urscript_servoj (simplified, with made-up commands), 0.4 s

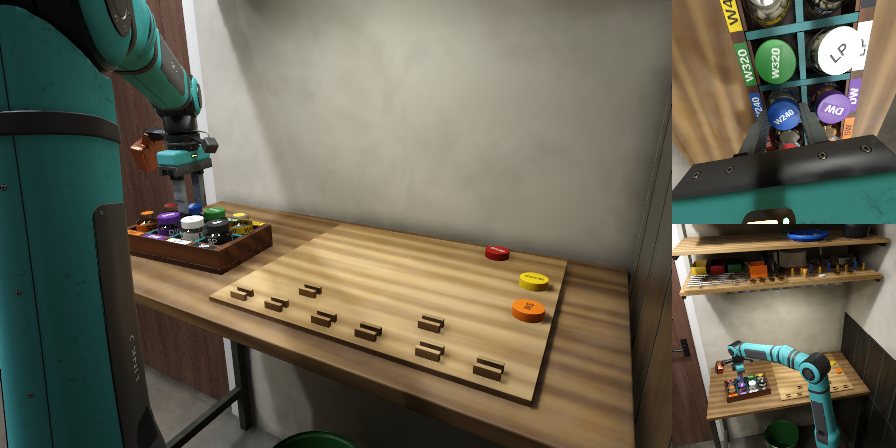R joints -37 7 98 0 75 -59, 587 395 86, 0 0 -100, -100 -10 0, 42. Camera -65 -295 331, 84 44 -31, 46 -89 -2
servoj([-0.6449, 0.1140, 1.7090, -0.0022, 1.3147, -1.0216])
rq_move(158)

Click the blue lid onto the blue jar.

servoj([-0.6434, 0.1191, 1.7202, -0.0017, 1.3000, -1.0231])
rq_move(181)
